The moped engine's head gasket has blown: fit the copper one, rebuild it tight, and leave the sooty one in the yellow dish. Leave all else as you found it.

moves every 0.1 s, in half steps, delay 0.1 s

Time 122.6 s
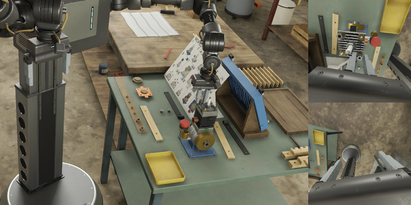C534 R449677522500600500429500430110e391610545 L591763642500600500400500492021e580668697

L501500502500626500500
L500500500500626500500e499494498
L500500500500626500500
L500500500500628500500
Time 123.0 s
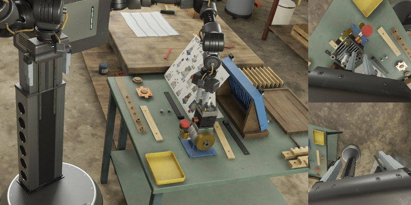C534 R449677522500600500429500430110e391610545 L592763642500600500430500571021e580665696

L500498500500626500500e500498500
L498500501500626500500
L498500501500628500500e501506502
L500500500500628500500
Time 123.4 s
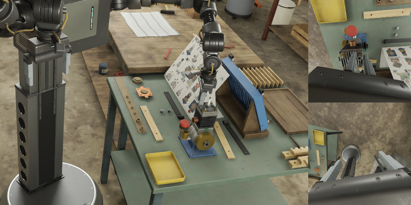C534 R449677522500600500429500430110e391610545 L592763643500600500509500600021e580665695

L500500500500626500500
L500498500500626500500e500498500
L500500500500626500500
L501500502500626500500e501506502
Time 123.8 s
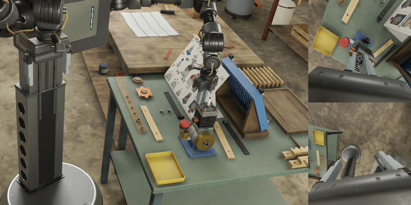C534 R449677522500600500429500430110e391610545 L591763642500600501583500556021e580665695

L500500500498626501500
L500500500498626501500e501504506
L500500500500626500500
L498500501500628500500
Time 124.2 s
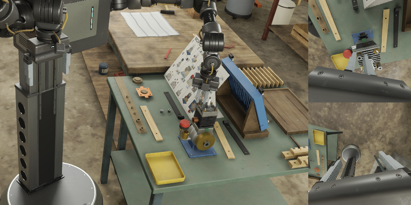C534 R449677522500600500429500430110e391610545 L592763642500600500596500474021e580665695

L499498498500628500500
L500498500500618500479
L500500500500578500500
hold
